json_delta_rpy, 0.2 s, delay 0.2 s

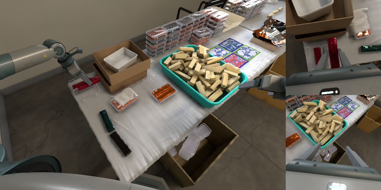R 594 -380 282, 59 -4 -81, -7 -100 0, 108. L 607 467 129, 20 -19 -96, -68 -73 1, 41. Base. Head 13 53. Camera 127 17 732, 59 13 -80, 22 -98 0

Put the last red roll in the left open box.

{"right": {"position": {"x": -0.1, "y": 0.3, "z": 0.2}}, "left": {"position": {"x": 20.3, "y": 34.4, "z": -12.1}, "rotation": {"roll": 0.1, "pitch": 0.0, "yaw": -0.2}, "grip": 0.30}}
